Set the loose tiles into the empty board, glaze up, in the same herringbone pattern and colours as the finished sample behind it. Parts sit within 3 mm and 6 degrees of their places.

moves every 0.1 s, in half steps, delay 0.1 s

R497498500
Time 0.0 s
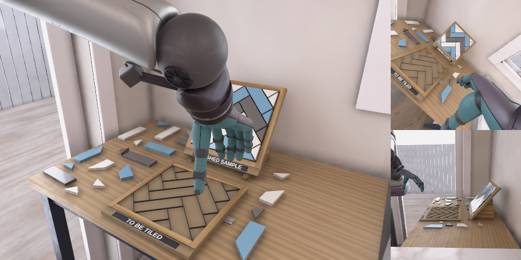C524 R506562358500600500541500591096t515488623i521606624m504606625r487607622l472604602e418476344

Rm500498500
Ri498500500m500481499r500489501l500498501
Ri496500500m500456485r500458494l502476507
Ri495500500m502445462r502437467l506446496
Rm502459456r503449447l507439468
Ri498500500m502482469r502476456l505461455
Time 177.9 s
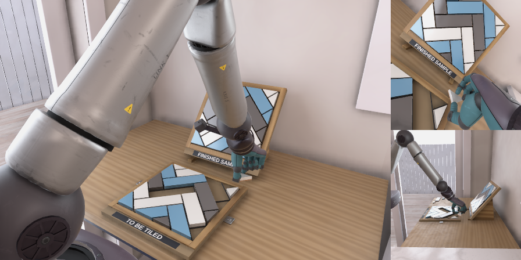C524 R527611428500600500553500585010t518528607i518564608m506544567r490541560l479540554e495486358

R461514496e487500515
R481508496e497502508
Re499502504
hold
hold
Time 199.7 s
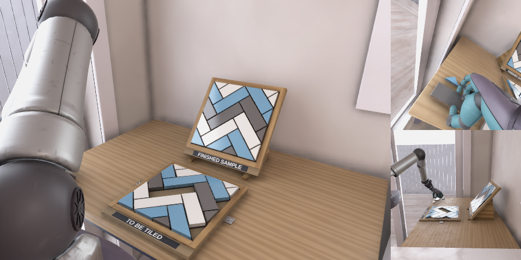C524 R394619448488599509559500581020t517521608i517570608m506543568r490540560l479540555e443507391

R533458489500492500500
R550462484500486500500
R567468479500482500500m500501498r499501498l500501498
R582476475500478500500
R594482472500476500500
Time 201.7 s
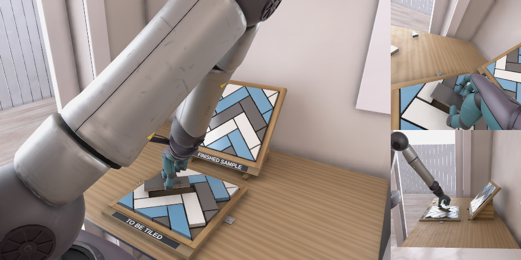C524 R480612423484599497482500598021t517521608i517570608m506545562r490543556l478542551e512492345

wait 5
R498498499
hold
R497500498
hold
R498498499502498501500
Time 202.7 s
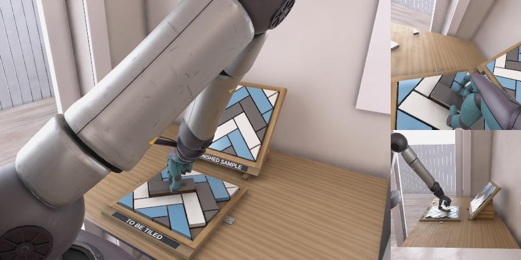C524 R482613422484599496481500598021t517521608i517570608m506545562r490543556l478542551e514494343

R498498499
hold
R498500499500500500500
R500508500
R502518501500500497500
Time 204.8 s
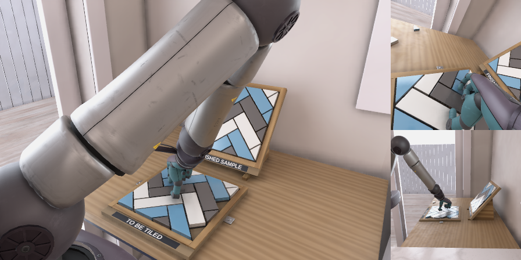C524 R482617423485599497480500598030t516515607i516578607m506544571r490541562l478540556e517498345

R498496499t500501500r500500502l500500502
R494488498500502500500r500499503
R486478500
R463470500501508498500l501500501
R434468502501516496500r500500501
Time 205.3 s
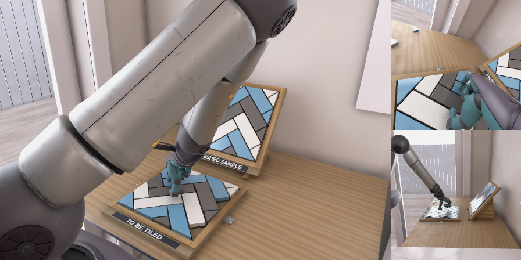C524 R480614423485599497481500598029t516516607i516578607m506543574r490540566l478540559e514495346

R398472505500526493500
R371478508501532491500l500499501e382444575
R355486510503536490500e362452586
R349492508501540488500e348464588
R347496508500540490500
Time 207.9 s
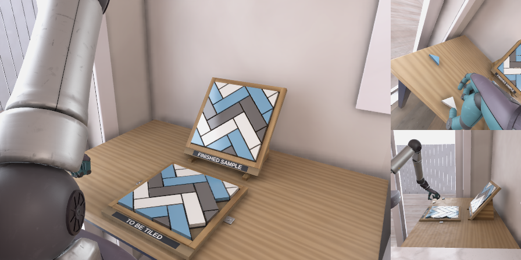C524 R413616429500600500541500591028t516517607i516577607m506543574r490540566l478539560e452493382

R501530496t500502500i500499500
R501518496t500504499i500497499m500500499r500500498l500501498
Rt500499500i500499500m500500501r500501500l501500500
Rt500501499i500496499m500500499r500500499l501500499
Rt500499500i500499500m500500501r500500501l500500501
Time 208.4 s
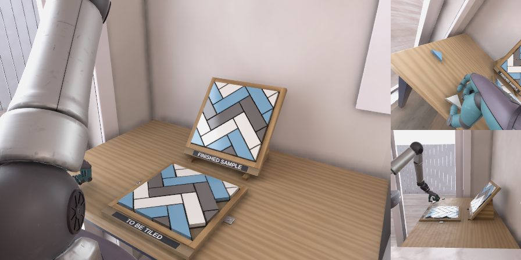C524 R413621429500600500541500591020t516522606i517571607m506543574r490540566l479539559e451497385

Rt500501501i500501501
hold
Rt501504501i500496501
Rt501505500
Ri501495500
Rt501503500i501495500
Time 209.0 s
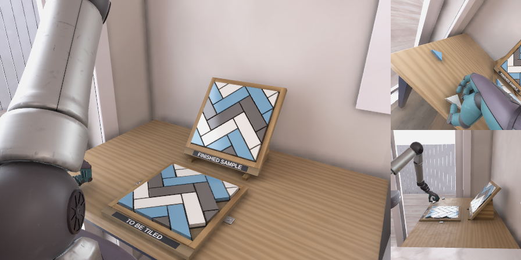C524 R413622429500600500541500591015t517525607i517567608m506543574r490540566l478539560e451497385

Rt500502500i501495500
Rt500502500i500495500
Rt500500499i500499499
Rt500501498i500497498m500500499r500500499l501500499
Rt500502498m500500497r500500497l501500497
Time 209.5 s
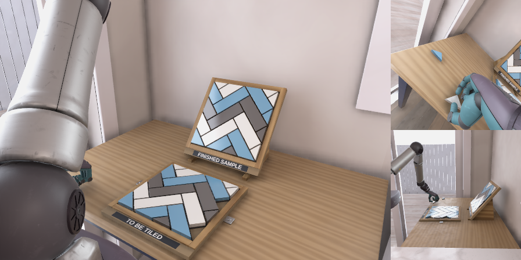C524 R413621429500600500541500591011t517527607i518563608m506543574r490540566l478539560e451497385

Rt500503499i501496499
R501496498t500502499m500500497r500500497l500500497
R501492498i501496499m500500497r500500497
R501484498m500500497r500501498l500501498
R502474497
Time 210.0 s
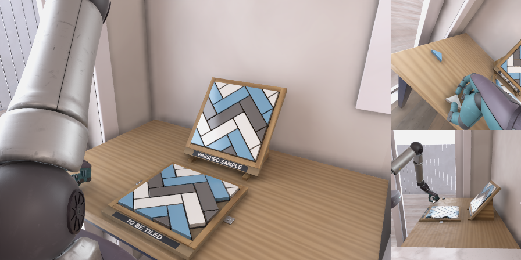C524 R413621429500600500541500591011t518528607i518564609m507543569r490540561l479539556e451496384

R507466493500496500500r500501499
R517460490500492500500
R532458483500486500500
R547462475500478500500
R562468468500472500500
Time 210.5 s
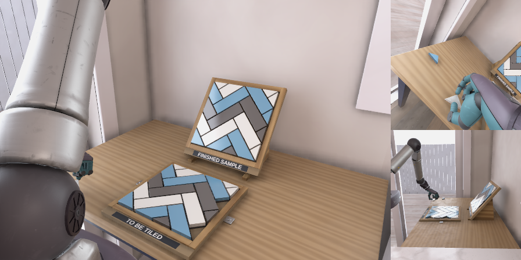C524 R416614427500600500536500593011t518528607i518564609m507543568r490541561l479540555e454491380

R575476460500464500500
R586484456500460500500
R591490452500458500500
R592494450500458500500
R593496449500456500500e597484444
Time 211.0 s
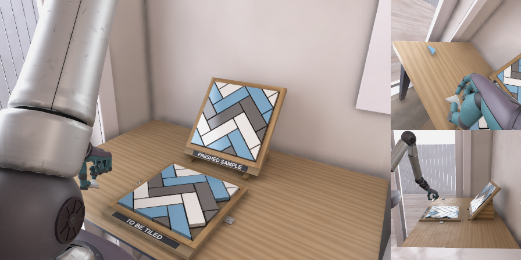C524 R431610420500600500511500599011t518528607i518564609m507543568r490541561l479540555e465482369

R598498445499454502500e614492437
R604498441499452502500e631502424
R609498440500450500500e636510410
R612498440500448500500e643520393
R614500441500446500500
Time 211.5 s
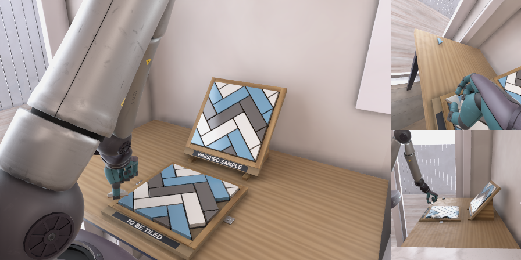C524 R451610409500600500478500598011t518528607i518564609m507543568r490541561l479540555e488480356

R617500439500446500500
R620500439500444500500
R631498434502442501500
R641500431502438501500
R642504429503438500500
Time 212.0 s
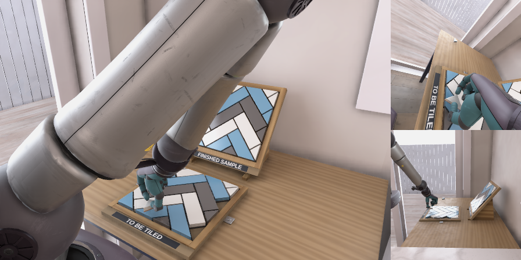C524 R475610397500600500442500582011t518528607i518564609m507543568r490541561l479540555e516490328

R632508432501440498500t500501499i501495497
R601512445500452500500m500501499
R570516461498466499500t500502499r499501499l500500499
R538514478m500501499
Rt499502499i500496498m500500499
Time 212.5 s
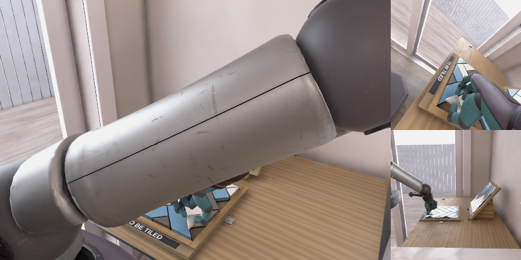C524 R497612386500600501418499557011t518527607i518563608m506544567r490541560l479540554e529507303

Rt499501499
Rm500499500
Rm500500501l501500501
Rr500500501
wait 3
R496500499500498500500
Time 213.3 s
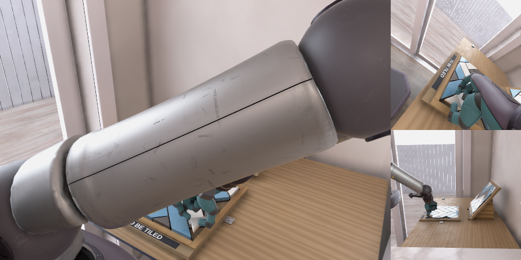C524 R498613385500600500417500556011t517527607i518563608m506544568r490542561l479540555e529508303

hold
hold
hold
R498508499
R498518499500502500500
R498524499
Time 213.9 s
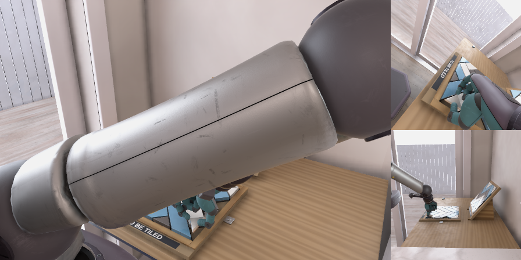C524 R498613385500600500416500555011t517527607i518563608m506544568r490542561l479540555e529509303

R498522499
hold
hold
R498502499
hold
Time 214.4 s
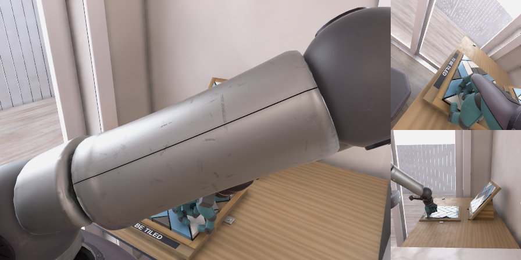C524 R498617385500600500417500556011t517527607i518563608m506544568r490542561l479540555e531511305

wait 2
Ri500498499
Rt500500501i500499500
Rt500498500i500502500
Rt500495500i500505500
Rt499494499i499509500m500500502r500499501l500500501
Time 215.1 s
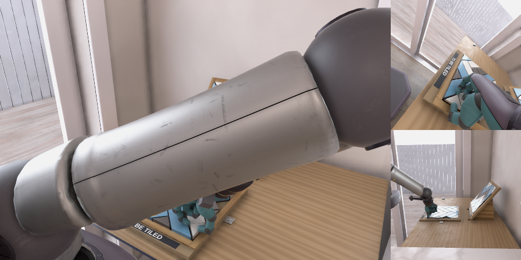C524 R498617385500600500417500555013t517526608i518564608m506544568r490542561l479540555e531511305

Rt499496499i499507500m500499504r500499503l500500502
Rm500499505r500498503
Rt500501500m500500504r500499503l500500502
Rt500501500r500500502l500500502
Rr500500502
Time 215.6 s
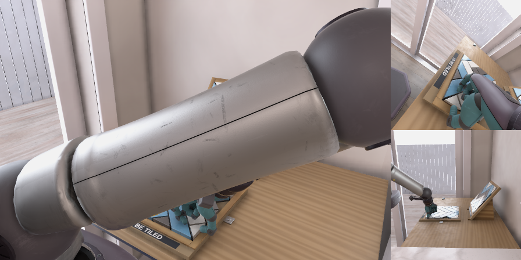C524 R498617385500600500417500556021t517522607i517572608m506544573r490540565l478540558e531511305

R496492499m500500501
R492480504500502500500r500500501l500499501
R476470517499512502500
R449464537498524503500l501499501
R418468559495538504500
R393476581494550505500
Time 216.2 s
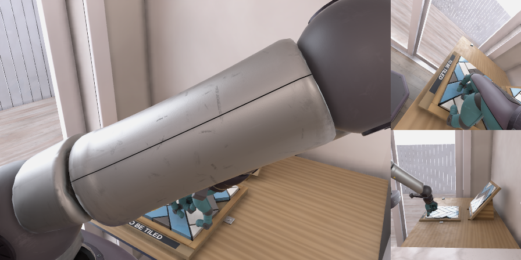C524 R495614388499600499420500560020t517522606i517572608m506544574r490540566l478539559e529507306

R374486594493558507500
R363492601494562508500
R362496603496564509500
R363496601499564509500
R365496600499564509500e353448660
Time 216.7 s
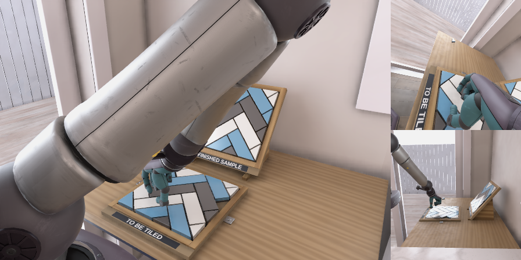C524 R468611409493600495452501588020t517522606i517572608m506544574r490540566l479539560e512491342

R367496599499564509500e346462643
R369498601499564509500
R367498599500564510500
R366498598500562510500
R368498592503560510500e325502576
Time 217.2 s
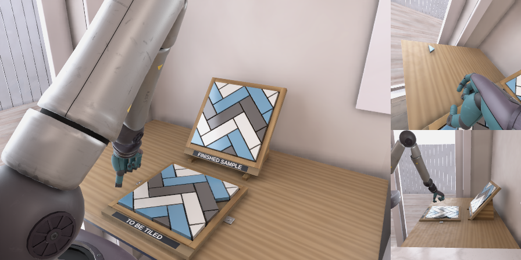C524 R444611428485599498490501600020t517522606i517572608m506544574r490540566l479539560e487486364

R374496587503556510500e339512560
R385498578503552507500e365522548
R396498570503548507500
R401500567503546507500
R401504567504546508500
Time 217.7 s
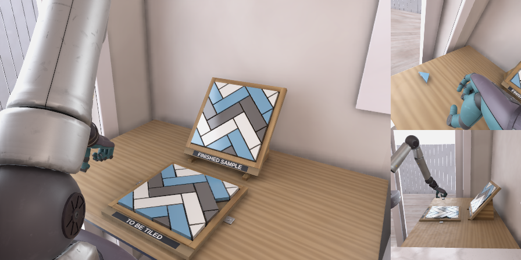C524 R419611446480598506529500596020t517522606i517572608m506544574r490540566l479539560e456488377

R397510571504548508500
R403518566504546508500
R425526550504536505500
R451526531502524504500
R475516514
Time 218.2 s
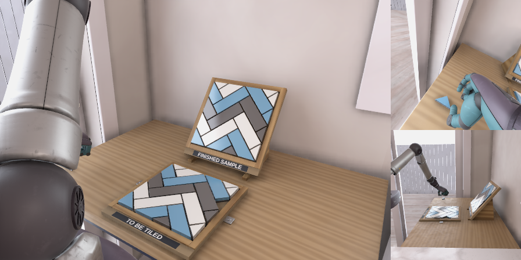C524 R400613461478596515557500582020t517522606i517572608m506544574r490540566l479539560e441500386

R489506505
hold
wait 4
R502498497
R505498496
hold
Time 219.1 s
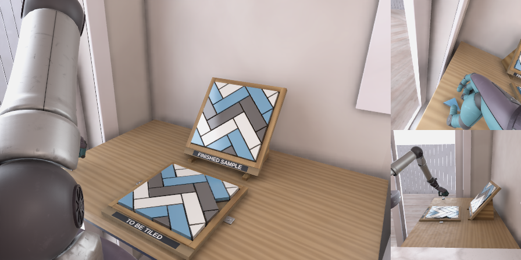C524 R397616463478596517561500579020t517522606i517572608m506544574r490540566l479539560e438503388

hold
hold
hold
R500512497
R500524497
R500532497
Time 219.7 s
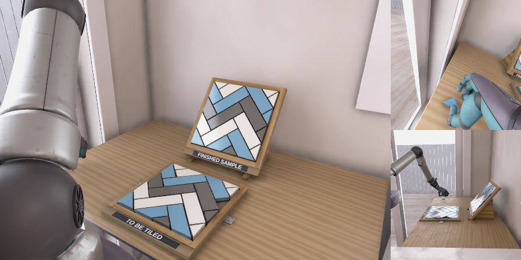C524 R397617463478596517561500579020t517522606i517572608m506544574r490540566l479539560e438504388

R502528497
R502518497
hold
hold
hold
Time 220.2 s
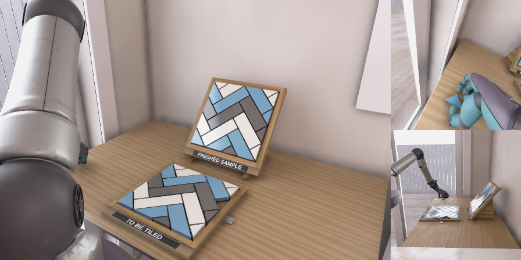C524 R397621463478596517561500579020t517522606i517572608m506544574r490540566l479539560e437506390

hold
R500500497
hold
hold
R501500498
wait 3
Rt501505500i501495500
hold
